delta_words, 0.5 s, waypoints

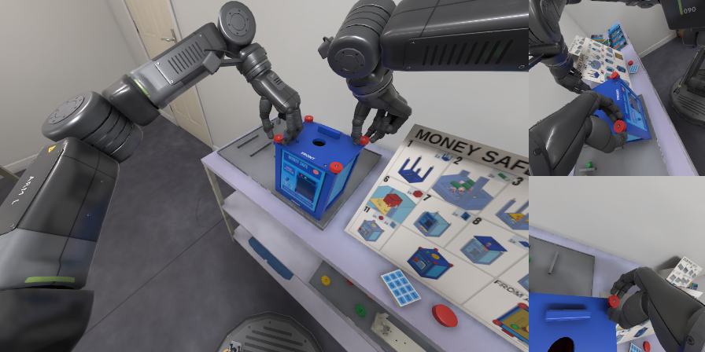R 228 249 352, 1 100 -1, 94 -1 33, 24, tips 14 27 124, 24 66 125, 6 66 125, -10 41 59, -21 40 53. L 28 253 370, 1 100 -1, -87 2 50, 26, tips 16 -26 124, 24 -66 125, 6 -67 126, -10 -42 58, -22 -41 52. Base. Head 12 38. Camera 471, -2 73 68, 100 3 0

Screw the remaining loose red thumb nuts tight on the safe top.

R up 1 near 1 tipnear 1 ccw 54 tipleft 1 open 2t500500500i500500500m500501500r500500507l501499507 L left 1 up 1 near 1 ccw 44 tipleft 1 open 1t500500500i500500500m500500500r501503506l501502506 B500500500
